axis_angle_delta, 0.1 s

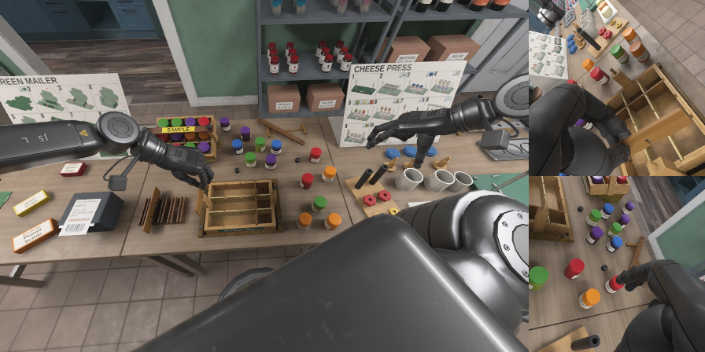R 198 -475 1072, 0 0 -100, 89 45 0, 96, tips 15 -12 123, 23 106 124, 6 106 125, -10 40 67, -21 39 60. L 390 -8 992, 0 -8 -100, 40 91 -7, 0, tips 15 -40 124, 24 -53 126, 7 -54 125, -10 -41 58, -21 -41 52. Base. Head -27 56. Camera 54 -35 1458, 50 -25 -83, -45 -89 0

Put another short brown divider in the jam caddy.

right position: 0.0 0.0 0.0; thumb: 0.0 0.0 0.0; index: 0.0 0.0 0.0; middle: 0.0 0.0 0.0; ring: 0.0 0.0 0.0; little: 0.0 0.0 0.0
left position: -2.3 -5.0 -1.5; rotation: -0.77 -0.63 0.04 0.9; thumb: 0.2 -1.5 -0.6; index: -0.2 0.9 -0.4; middle: -0.1 0.8 -0.4; ring: 0.0 0.0 0.0; little: 0.0 -0.1 -0.2
base: 0.0 0.0 0.0
